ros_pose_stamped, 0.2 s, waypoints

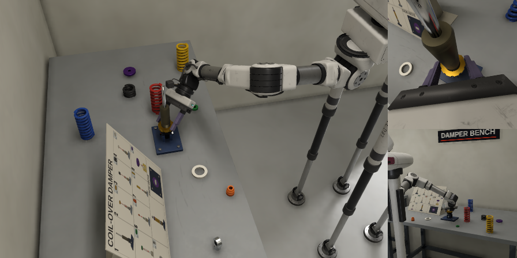R 846 -147 867, 64 43 -64, 55 -83 0, 56. Base. Camera 1057 861 1937, -20 -65 -73, -95 30 0
pose: {position: {x: 0.8457, y: -0.1465, z: 0.8671}, orientation: {x: -0.865, y: -0.263, z: -0.409, w: 0.122}}
gripper: {position: 0.0558}
base: {forward: 0.0000, left: 0.0000, turn_left: 0.000}

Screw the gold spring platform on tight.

pose: {position: {x: 0.8479, y: -0.1457, z: 0.8671}, orientation: {x: -0.898, y: -0.108, z: -0.424, w: 0.049}}
gripper: {position: 0.0471}
